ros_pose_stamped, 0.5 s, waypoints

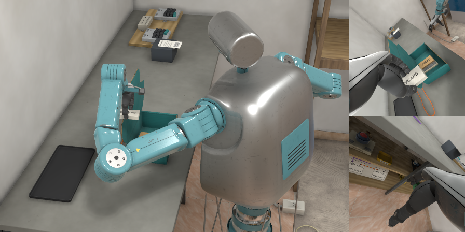R 332 -356 743, 0 0 -100, 100 0 0, 96, tips 15 -12 123, 21 106 124, 4 106 125. L 366 267 1081, 0 1 -100, -55 83 0, 34, tips 15 -23 124, 21 -72 125, 4 -72 125. Base. Camera -700 1307 2026, 53 -65 -54, -77 -64 1
right_pose: {position: {x: 0.3320, y: -0.3565, z: 0.7432}, orientation: {x: -0.706, y: -0.708, z: 0.002, w: 0.001}}
right_gripper: {position: 0.0960}
right_thumb: {thumb_x: 0.0151, thumb_y: -0.0121, thumb_z: 0.1231}
right_index: {index_x: 0.0211, index_y: 0.1057, index_z: 0.1242}
right_middle: {middle_x: 0.0041, middle_y: 0.1064, middle_z: 0.1253}
left_pose: {position: {x: 0.3663, y: 0.2669, z: 1.0815}, orientation: {x: -0.289, y: 0.957, z: 0.002, w: 0.002}}
left_gripper: {position: 0.0340}
left_thumb: {thumb_x: 0.0148, thumb_y: -0.0229, thumb_z: 0.1240}
left_index: {index_x: 0.0209, index_y: -0.0718, index_z: 0.1250}
left_middle: {middle_x: 0.0039, middle_y: -0.0721, middle_z: 0.1251}
base: {forward: 0.0000, left: 0.0000, turn_left: 0.000}

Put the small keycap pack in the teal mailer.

right_pose: {position: {x: 0.3321, y: -0.3568, z: 0.7432}, orientation: {x: -0.706, y: -0.709, z: 0.001, w: 0.001}}
right_thumb: {thumb_x: 0.0150, thumb_y: -0.0120, thumb_z: 0.1231}
right_index: {index_x: 0.0212, index_y: 0.1056, index_z: 0.1243}
right_middle: {middle_x: 0.0040, middle_y: 0.1063, middle_z: 0.1253}
left_pose: {position: {x: 0.3781, y: 0.1497, z: 1.1267}, orientation: {x: -0.273, y: 0.962, z: 0.001, w: 0.000}}
left_gripper: {position: 0.0188}
left_thumb: {thumb_x: 0.0168, thumb_y: -0.0429, thumb_z: 0.1190}
left_index: {index_x: 0.0210, index_y: -0.0592, index_z: 0.1220}
left_middle: {middle_x: 0.0040, middle_y: -0.0653, middle_z: 0.1232}
